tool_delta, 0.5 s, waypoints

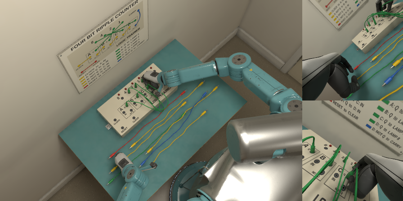R -15 1329 616, -15 98 -10, -68 -2 73, 0, tips 17 35 106, 19 55 109, 7 43 69. L -114 1296 223, 0 100 0, 69 0 -72, 4, tips 18 -33 107, 18 -61 108, 6 -43 74. Base. Camera 1387, 0 93 38, 100 0 0

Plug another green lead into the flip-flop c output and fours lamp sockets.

R500495510503500500500t501507497i502490495m500501495 L500499501500500500501t500500500i500500500m500500500 B500500500
